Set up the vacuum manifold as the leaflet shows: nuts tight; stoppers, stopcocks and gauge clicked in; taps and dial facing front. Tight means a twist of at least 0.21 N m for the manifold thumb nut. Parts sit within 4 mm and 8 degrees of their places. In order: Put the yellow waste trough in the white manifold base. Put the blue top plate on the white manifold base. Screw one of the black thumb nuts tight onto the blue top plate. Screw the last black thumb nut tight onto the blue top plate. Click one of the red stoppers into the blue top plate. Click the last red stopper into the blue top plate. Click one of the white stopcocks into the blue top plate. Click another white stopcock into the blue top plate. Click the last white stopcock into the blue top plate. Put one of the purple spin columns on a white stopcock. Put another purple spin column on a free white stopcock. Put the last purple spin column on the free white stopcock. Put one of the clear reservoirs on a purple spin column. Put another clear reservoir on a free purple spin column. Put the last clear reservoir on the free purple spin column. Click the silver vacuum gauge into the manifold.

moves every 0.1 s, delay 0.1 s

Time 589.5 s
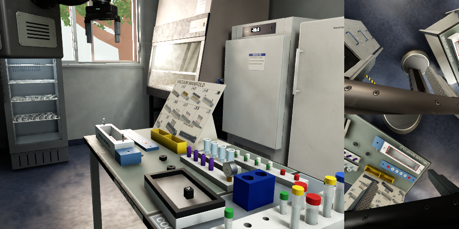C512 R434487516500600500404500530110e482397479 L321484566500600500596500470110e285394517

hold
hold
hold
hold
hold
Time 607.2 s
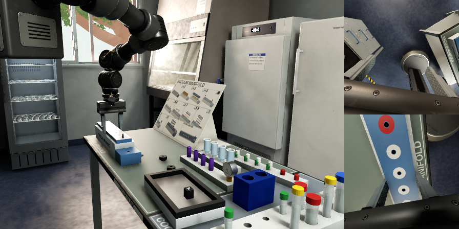C512 R438577526500600500411500454058e484479499 L320484566500600500596500471110e285394516

hold
hold
R500493500
R500482499
R503469496500496500500
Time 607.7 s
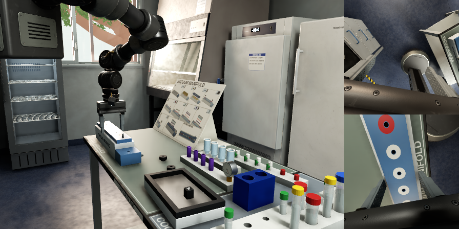C512 R438577526500600500411500454072e484479499 L320484566500600500596500471110e285394516

R509459490500489500500e517468498
R518461481500480500495
R527475472500470500500
R533490465499463500495
R535497464499460500500
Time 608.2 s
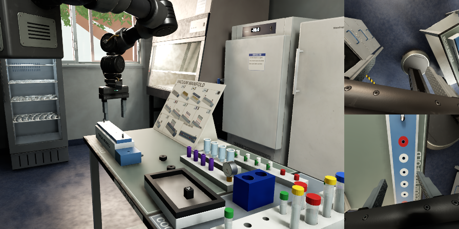C512 R444561520500600501426500433067e494467496 L320484566500600500596500471110e285394516

R535499464500460500497
R534500464500460500500e535493471
R533501463500460500497e532493470
R533500464499460500500
R534500463499460500497
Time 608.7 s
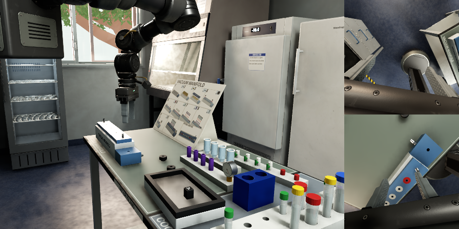C512 R461560502500600501484500401058e511463482 L321484566500600500596500471110e284394516

R534500463500460500500
R534500464500460500497
R535500463500460499500
R534500464500460499497
R534501463500459500500e524497448
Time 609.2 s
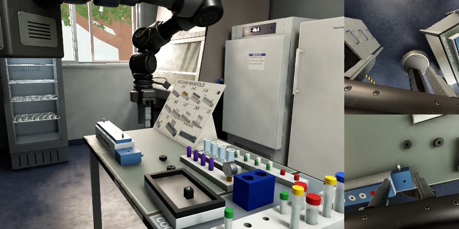C512 R477560484500600500550500413052e526462462 L321484566500600500596500471110e284394516

R533505464500460500500e520498448
R534511464500460500500
R532521466500463500495
R528533470500467500500
R521542478500475500500e502524471
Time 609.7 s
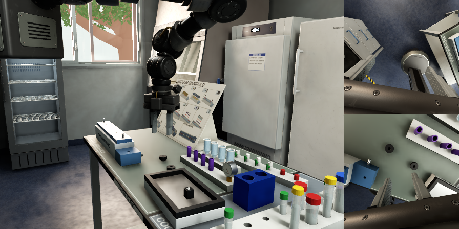C512 R494565466500600500593500463044e536463436 L320484566500600500596500471110e284394516

R513546487500484499500
R506541494500492499500
R501531498
R500518500
hold
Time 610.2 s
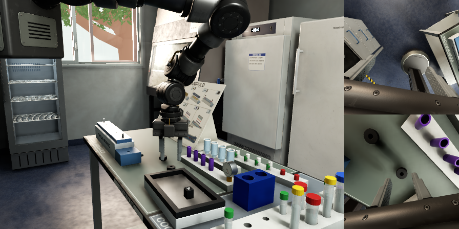C512 R500584460500600499599500488044e536473431 L321484566500600500596500471110e284394516

hold
hold
hold
R500500500
hold
R500504500
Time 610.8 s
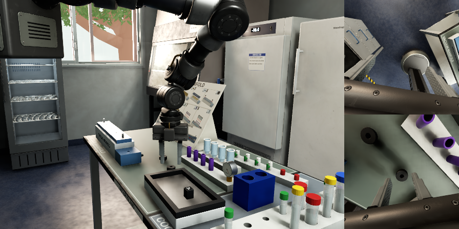C512 R500586460500600500599500488044e536475431 L321484566500600500596500471110e284394516

R501510500
R501515501
R500515501
R500511501
hold
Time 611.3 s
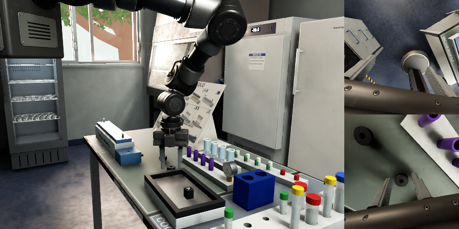C512 R500592460500600500599500488044e535477432 L321484566500600500596500471110e285394516

R500501499
hold
R500500499500500500474
R500500500
hold
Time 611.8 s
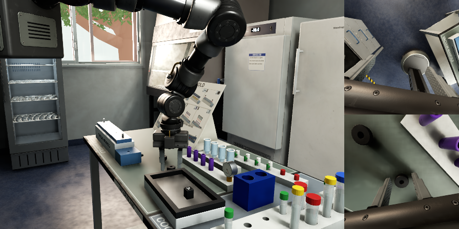C512 R500593460500600500599500488044e534478433 L320484566500600500596500471110e285394516

hold
hold
hold
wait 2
R500488500
R500473500
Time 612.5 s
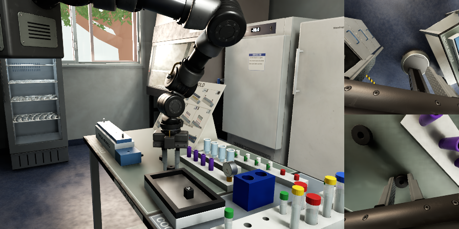C512 R500592460500600500599500488027e534478433 L321484566500600500596500471110e284394516

R499456501500498500500
R496446503500495500500
R490442508500484500500e504471500
R483446514499472500500e501474516
R476459521499458500500e496481533
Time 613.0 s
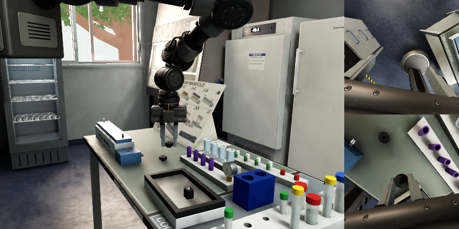C512 R497569462500600501600500502027e537468428 L321483566500600500596500471110e285394516

R471473526499449500500e491489545
R467487529499444500500e487496553
R466495529500442500500e482500554
R466499528500443500500e480502552
R467500528500443500500e476503550
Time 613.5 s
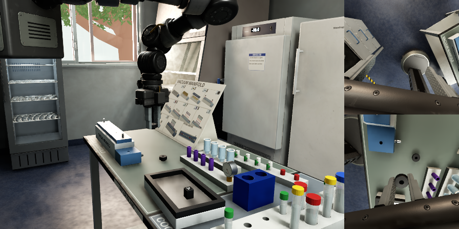C512 R483560475500600500562500579027e532463449 L321484566500600500596500471110e285394516

R466500528500443500500e475502548
R467500528500443500500e472501545
R466499529500443501500e471498542
R467500528500444501500
R469505526500448500500
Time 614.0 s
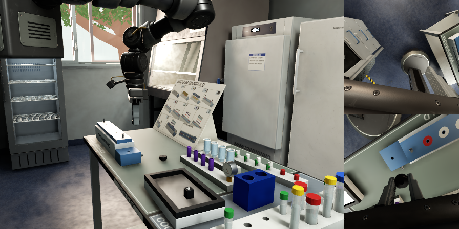C512 R466559489500600500470500595027e520463472 L321484566500600500596500471110e285394516

R473511523501453500500
R482517515501469500500
R492518506500485500500
R499513501
hold
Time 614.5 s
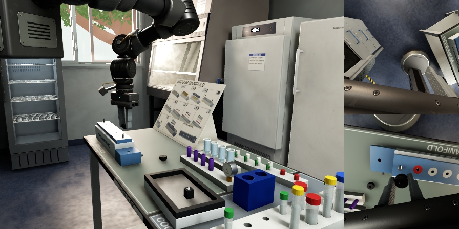C512 R457566497500600500424501565027e509467484 L320484566500600500596500471110e285394516

hold
hold
hold
hold
R498501498
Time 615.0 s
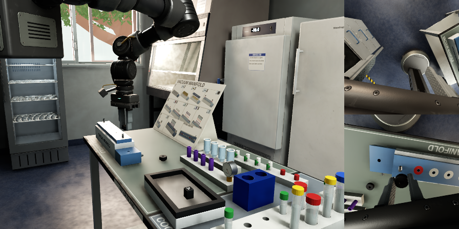C512 R457567497500600500424500565027e509469484 L320484566500600500596500471110e285394516

R496502496
R495503494
R495503494
R496503495
R496503496
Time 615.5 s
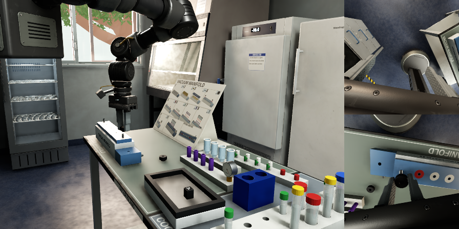C512 R455568495500600500424500565027e508470484 L320484566500600500596500471110e285394516

R498502497
hold
hold
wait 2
R499501500
R499503500
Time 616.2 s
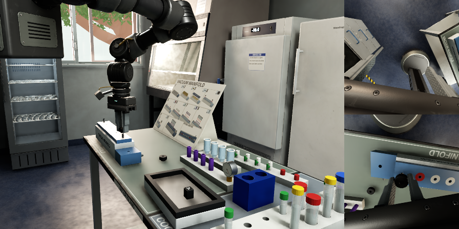C512 R455568494500600500424500565027e507471485 L320484566500600500596500471110e285394516

R500506500
R501508500
R501510500
R500511499
R500507500
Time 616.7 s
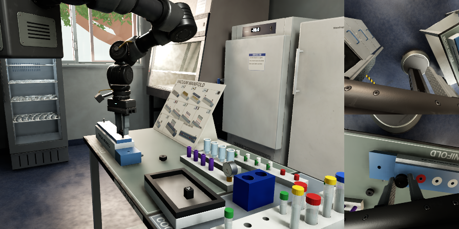C512 R455571494500600500424500565027e507473484 L320484566500600500596500471110e284394516

R500503500
R499501500
hold
hold
R499501500500524500500
